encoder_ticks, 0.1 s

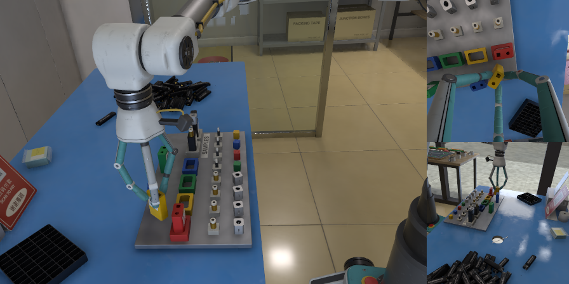R joints 98 10 -99 94 90 -81 26, 580 107 91, 0 0 -100, 51 86 0, 23, tips 0 -19 199, 14 10 199, -15 10 199. Torso joints 248. Base. Camera 338 584 538, 20 -82 -54, -98 -20 -6
3168,2156,927,3120,3071,1121,2339,23,0,-19,199,14,10,199,-15,10,199,248,0,0,2048

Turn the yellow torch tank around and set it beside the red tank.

3175,2175,926,3153,3073,1116,2034,9,0,-12,197,11,5,198,-11,6,198,247,0,0,2048
